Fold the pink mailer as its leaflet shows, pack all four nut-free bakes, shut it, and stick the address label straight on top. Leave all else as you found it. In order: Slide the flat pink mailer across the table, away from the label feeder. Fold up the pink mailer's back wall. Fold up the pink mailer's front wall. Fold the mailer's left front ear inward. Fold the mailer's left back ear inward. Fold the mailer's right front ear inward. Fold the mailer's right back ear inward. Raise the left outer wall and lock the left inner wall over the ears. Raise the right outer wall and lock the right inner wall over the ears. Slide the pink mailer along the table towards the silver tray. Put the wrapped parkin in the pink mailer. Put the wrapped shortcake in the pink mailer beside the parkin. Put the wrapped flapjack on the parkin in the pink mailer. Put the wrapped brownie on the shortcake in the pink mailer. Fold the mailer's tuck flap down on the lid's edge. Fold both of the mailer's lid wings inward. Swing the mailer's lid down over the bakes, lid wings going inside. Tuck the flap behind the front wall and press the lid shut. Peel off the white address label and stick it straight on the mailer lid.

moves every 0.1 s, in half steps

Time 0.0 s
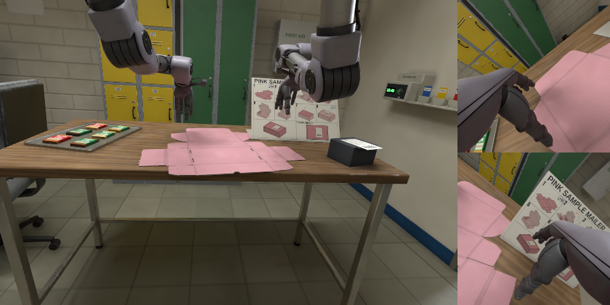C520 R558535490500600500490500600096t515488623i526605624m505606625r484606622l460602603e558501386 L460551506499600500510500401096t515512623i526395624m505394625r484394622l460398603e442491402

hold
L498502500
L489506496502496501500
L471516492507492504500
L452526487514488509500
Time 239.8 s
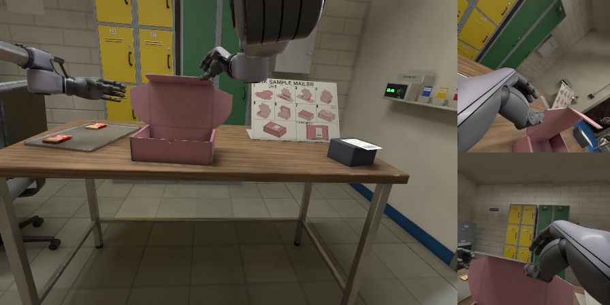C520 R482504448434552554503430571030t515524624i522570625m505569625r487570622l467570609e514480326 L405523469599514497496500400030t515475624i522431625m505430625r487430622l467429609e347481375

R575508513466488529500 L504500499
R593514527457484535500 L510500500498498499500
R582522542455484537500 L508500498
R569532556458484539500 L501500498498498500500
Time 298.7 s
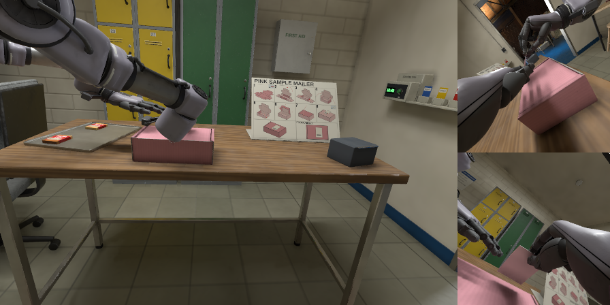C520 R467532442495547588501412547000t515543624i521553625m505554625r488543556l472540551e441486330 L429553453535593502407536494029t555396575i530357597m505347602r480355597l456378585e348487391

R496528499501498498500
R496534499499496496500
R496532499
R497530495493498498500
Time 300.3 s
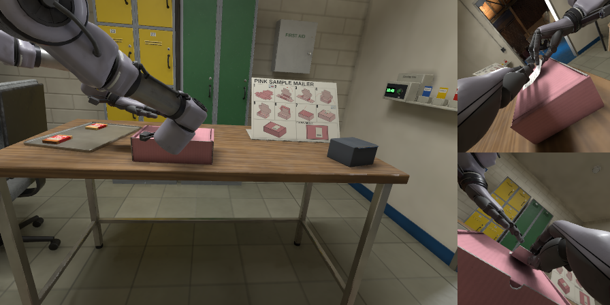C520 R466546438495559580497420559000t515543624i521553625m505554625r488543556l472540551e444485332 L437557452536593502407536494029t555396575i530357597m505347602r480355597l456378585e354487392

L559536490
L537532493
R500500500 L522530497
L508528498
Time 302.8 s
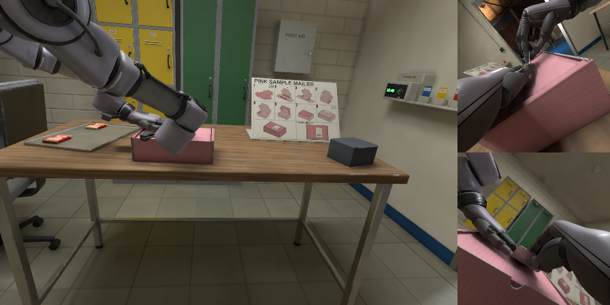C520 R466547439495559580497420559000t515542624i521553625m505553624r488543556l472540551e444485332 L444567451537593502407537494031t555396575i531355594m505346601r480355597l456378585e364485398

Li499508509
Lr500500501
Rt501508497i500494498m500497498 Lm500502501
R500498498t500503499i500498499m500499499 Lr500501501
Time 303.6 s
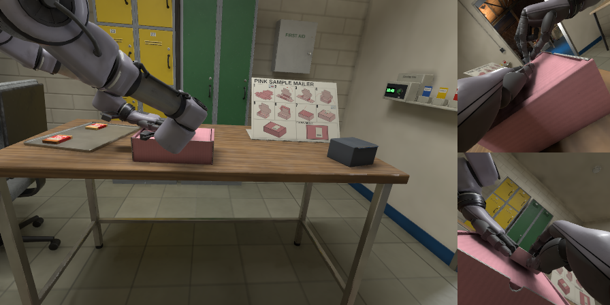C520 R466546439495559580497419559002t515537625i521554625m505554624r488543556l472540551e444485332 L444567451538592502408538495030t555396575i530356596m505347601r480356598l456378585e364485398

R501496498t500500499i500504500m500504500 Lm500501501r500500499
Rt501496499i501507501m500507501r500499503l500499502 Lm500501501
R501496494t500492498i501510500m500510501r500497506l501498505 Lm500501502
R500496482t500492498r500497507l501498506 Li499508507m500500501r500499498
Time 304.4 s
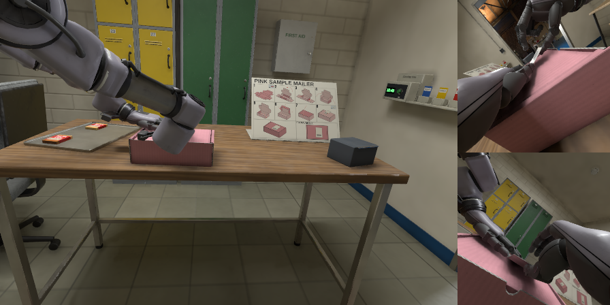C520 R467544433495559581497419559026t515525624i522565625m505565625r489540565l473538559e441487325 L444567451538592502408538495029t555396575i530359598m505346601r480355598l456378585e364485398

R528488461t500502499 Li499506507r500497494
R546482460t499503499 Li499506507m500503504r500497493
R561476463t498503500 L499510502i499507508m500504505r500500501
R574470466t498504500 Lr500502504
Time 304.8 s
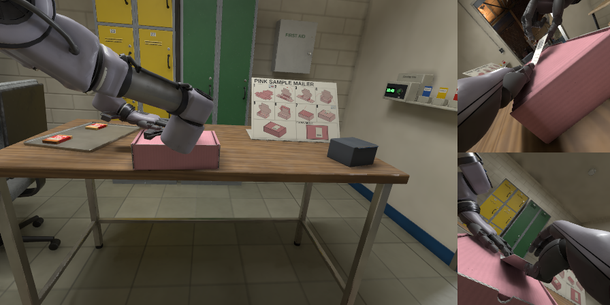C520 R475541426494559580497419559024t515527623i522565625m505565625r489540566l473538559e443487318 L444567451538593502408538495030t555396575i530357597m505345601r479352592l456378585e364485399

R573470470 Lm500505505r500502504
R547480483t500502501 Lr500502503
Lm500504504
Rt500500501 L494510501499498506500m500502501
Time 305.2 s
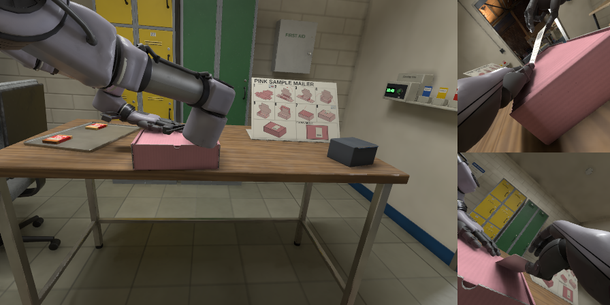C520 R485537422494559580497420559021t514530624i522565625m505565625r489540566l473538559e449487314 L444567451538592502408538495029t555396575i530358598m505346601r480355597l456378585e364485399

R498500500 Lm500502502
Li499507507
Rt500499500 Lm500503503
Rt501500500i500498500m500497500 Li499507507
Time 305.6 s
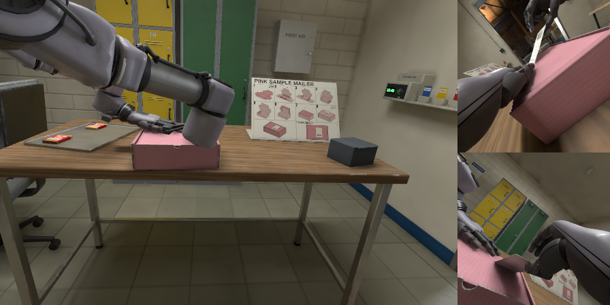C520 R485536422495559580497420559021t514529625i522565625m505565625r489540566l473538559e449487314 L444567451538592502408538495030t555396575i530357597m505346600r480355597l456378585e364485399

Ri500496500m500496500 L496510501
Rm500496500 Lm500502503
Ri500496500m500496500 Lm500502503
Ri500496500m500496500 Li499507507
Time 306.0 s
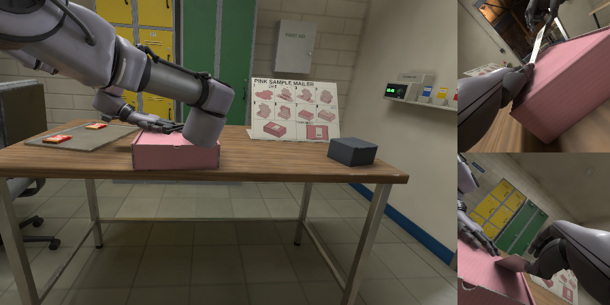C520 R485537422495559580497420559017t515529625i522561625m505561625r489540566l473538559e449487314 L444568451538592502408538495030t555396575i530357597m505345600r480355597l456378585e364485399

Ri500496500m500495500 Lm500504505
Ri500496500m500495500 L496510501
Ri500496500m500495500 Lm500505505
Ri500496500m500495500 Lm500505506
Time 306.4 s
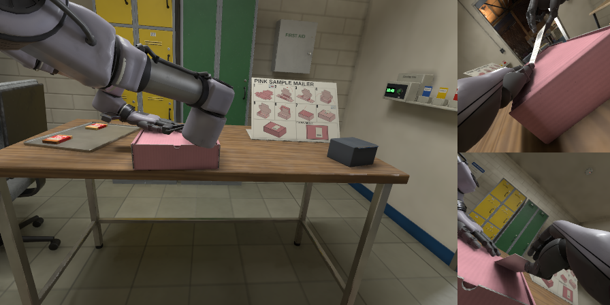C520 R485537422495559580497420559011t515529625i521556625m505555625r489540566l473538559e449487314 L444568451538592502408538495030t555396575i530357597m505345600r480355597l456378585e364485399

Ri500495500m500495500
Rt500502500m500499500 Li499506507m500505506
Rt500506499i500499499m500500499
Rt501511497i500498498m500498498r500500497l500500498
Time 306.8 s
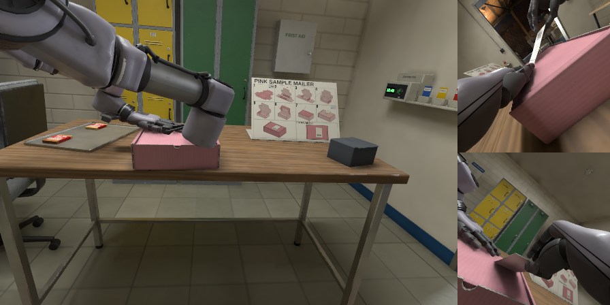C520 R485537422495559580497420559006t515531624i521552625m505552625r489540566l473538559e449487314 L444568451539592502408539495030t555396575i530357597m505345601r480355597l456378585e364485399

Rt501514496i500497498m500495497 Li499506506
Rr500500497l500500497 Lm500506506
Rt500508497i500495498m500496498r500500497
Rl500500498
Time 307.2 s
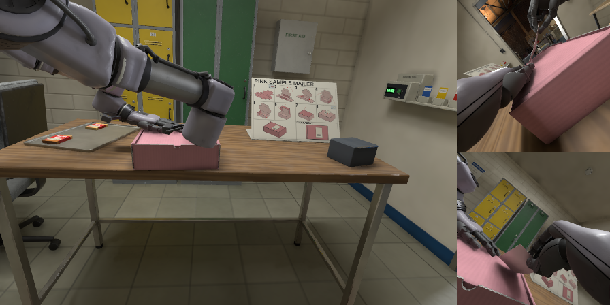C520 R485536422495559580497420559000t516539623i521551624m505549623r489540562l473538556e449487314 L444567451539592502408539495030t555396575i530357597m505346601r480355597l456378585e364485399

Rr500500497l500500498 Lm500506507
Rr500501497l500500498
Rl500501498 Lm500507507
Rr500501498l500501498
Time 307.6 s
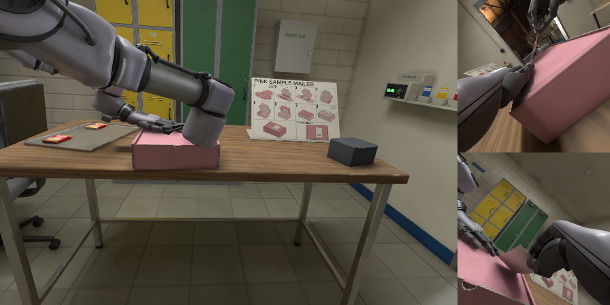C520 R485536422495559580497420559000t515539622i521551624m505549623r488541558l473538554e449487314 L444567451539592502408539495030t555396575i530357597m505346601r480355597l456378585e364485399

Rr500501498l500501498 Lm500507507
Rl500501498
Rr500501499 Lm500508508
Rr500501499l500501499
Rt501507498 Lm500508509
Ri500495498 Lm500508509
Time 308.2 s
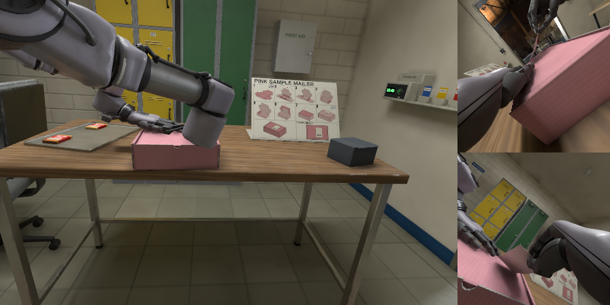C520 R485536422495559580497420559000t516539622i521551624m505549623r488543556l472540551e449487314 L444567451539592502408539495029t555396575i530357597m505346601r480355597l456378585e364485399

hold
Rt501508498 Li499505505
Rm500496499
R500494500502498500500
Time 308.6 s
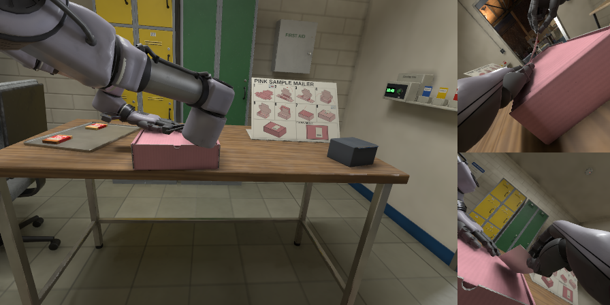C520 R485536422495559580497420559000t516539623i521551624m505549624r488543556l472540551e449487314 L444567451539592502408539495029t555396575i530357597m505346602r480355597l456378585e364485399

R500484498505498497500i499494498
R500476498511496495500t501509497m500495498
R500474498511496495500i499493498
R500472500511496495500
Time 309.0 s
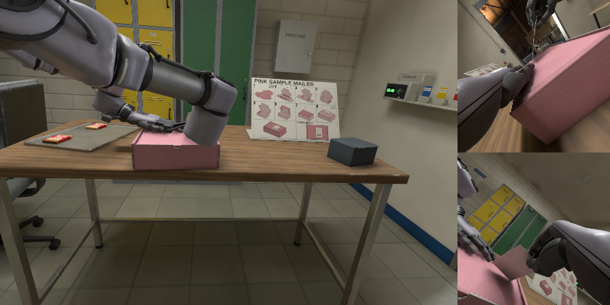C520 R485532422494555584493416554000t516538623i521550624m505548624r488543556l472540551e450487313 L444567451539592503408539495029t555396575i530357597m505346602r480355597l456378585e364485399

R498472499511496495500
R498480499510496498500
R500490498506498499500
Lm500509509
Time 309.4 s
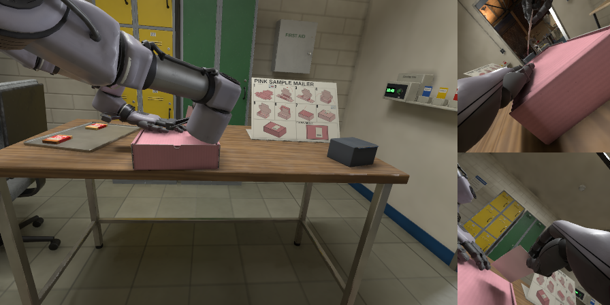C520 R485528422494549587490413549000t516538623i521550624m505548624r488543556l472540551e451486312 L444567451539592503408539495029t555396575i530357597m505346602r480355597l456378585e364485399

hold
Li499504505
R500500500 L494512508
L491512521
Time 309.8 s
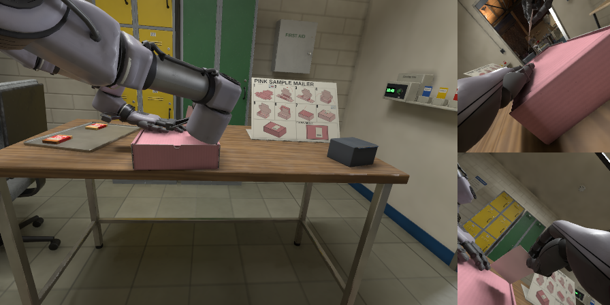C520 R485528422494549587490413549000t516538623i521550624m505548624r488543556l472540551e451486312 L444567451539592502408539495030t555396575i530357597m505346601r480355597l456378585e364485399

L489510531
L488510536i499504505
L490510535
L490512535i499503504
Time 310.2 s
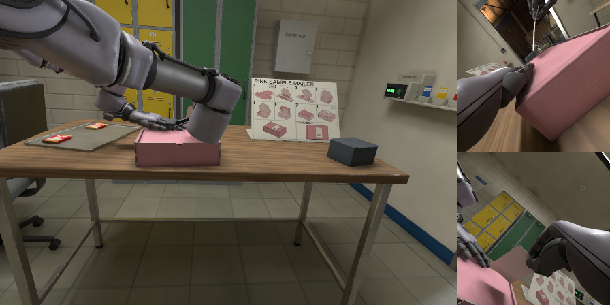C520 R485528422494549587490413549000t516538623i521550624m505548624r488543556l472540551e451486312 L443567457539592503408539496030t555396575i530357597m505346601r480355597l456378585e365483406

R499500502 L488504528
R495500505 L484488510
R491502506500500498500 L475476491i499504504m500509509
R486502510 L466470477i500501500
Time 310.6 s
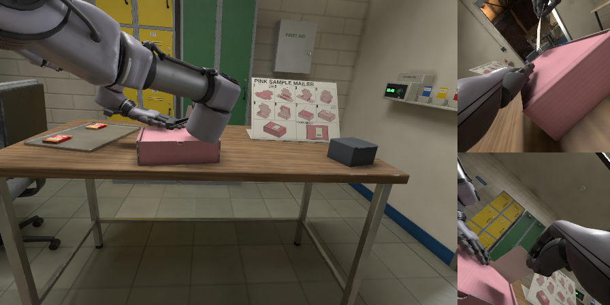C520 R484528423494549587490413549000t516538623i521550624m505548624r488543556l472540551e450487313 L440565460537593502407537495025t555396575i530360601m505352608r480355597l456378585e363484404

R483502516501502498500 L458466469i500496495m500505505
R481502523503502495500 L448462463i500496495m500495495
R475504526503504495500 L448466465m500492492
R470502530503504495500 L456472469499500502500m500492492
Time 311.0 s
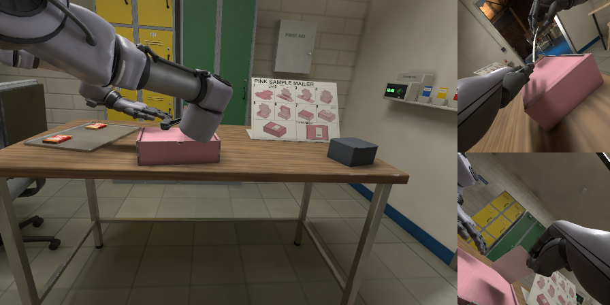C520 R480528427497548588488413548000t516538623i521550624m505548624r488543556l472540551e447487316 L431557453536593502407536494027t555396575i530357597m505351607r480355597l456378585e350487392

R467504535501504496500 L471482480m500495495
R465504541502504493500 L485490489
R460504547502504493500 L495496495
R458504547502504493500
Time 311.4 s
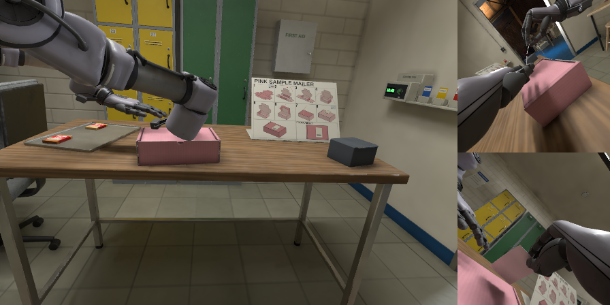C520 R473529435501547588486413546000t516538623i521550624m505548624r488543556l472540551e442487323 L426555450535594502406535494030t555396575i530357597m505346602r480355597l456378585e346488388

R468502537501502494500
R484502518
R497500503
hold
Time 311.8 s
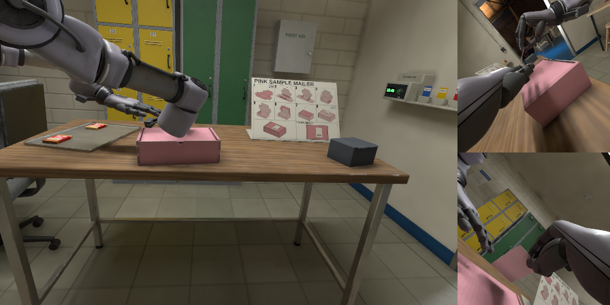C520 R469529440503546589484413546000t516538623i521550624m505548624r488543556l472540551e439486327 L426555450535594502406535494030t555396575i530357597m505346602r480355597l456378585e346488388

hold
R502508500501494498500
R504514499501488496500
R506516499501486494500
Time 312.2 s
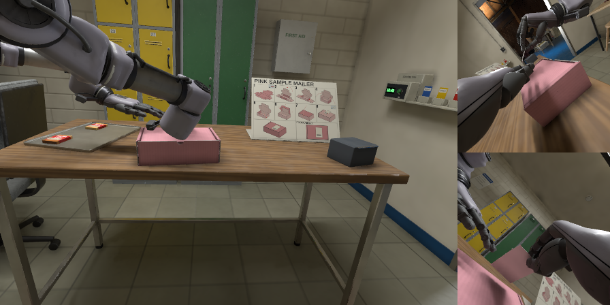C520 R469530440501546589481413545000t516538623i521550624m505548624r488543556l472540551e442486328 L426555450535594502406535494030t555396575i530357597m505346602r480355597l456378585e346488388

R504518499499486494500
R502522500499490496500
R504526499500494498500
R503526495498496499500
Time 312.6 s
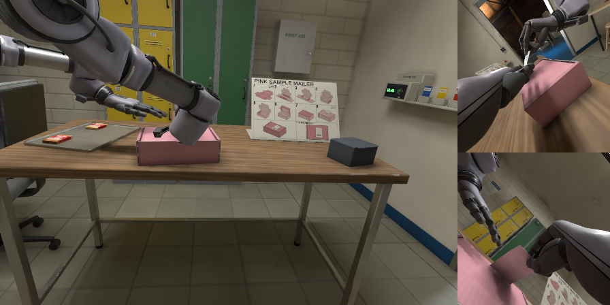C520 R469535440496546589475414544000t516538623i521550624m505548624r488543556l472540551e448484332 L427555450535594502407535494030t555396575i530357597m505346602r480355597l456378585e346488388

R502526493493498498500
R502526491489500498500
R502524489489500498500
R504522489489500496500t501510497i499493497
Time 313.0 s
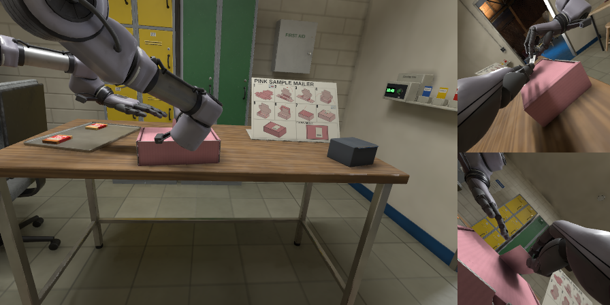C520 R470540438496551586473417548000t516538623i521550624m505548624r488543556l472540551e450484333 L426555450535594502406535494030t555396575i530357597m505346602r480355597l456378585e346488388

R504522489487500497500
R502524489487500497500
R502524491487500497500
hold
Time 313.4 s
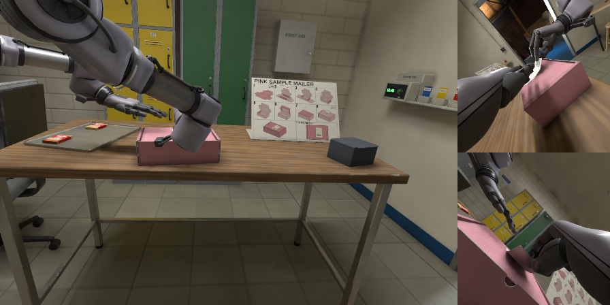C520 R470545436497559581472422556000t516538623i521550624m505548624r488543556l472540551e449484331 L426555450535594502407535494030t555396575i530357597m505346602r480355597l456378585e346488388

R502504500
hold
L500500500
hold
